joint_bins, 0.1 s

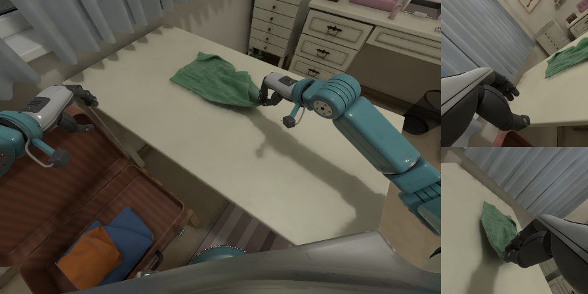R joints 29 43 -23 119 31 -56 21, 558 -214 875, 35 13 -93, 87 32 37, 0, tips 15 38 125, 21 50 126, 4 47 124. L joints 18 39 -4 136 28 -67 23, 517 249 943, 46 -10 -88, -86 19 -47, 44, tips 15 -17 124, 21 -76 126, 4 -76 125. Torso joints 240. Base. Head -10 58. Camera 164 -12 1279, 52 -9 -85, -17 -99 0

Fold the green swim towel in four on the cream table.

128 128 128 128 128 127 128 0 128 128 128 128 128 128 128 128 128 127 128 129 128 128 128 128 116 128 128 128 128 128 128 128 128 128 128 123 131 116 128 128
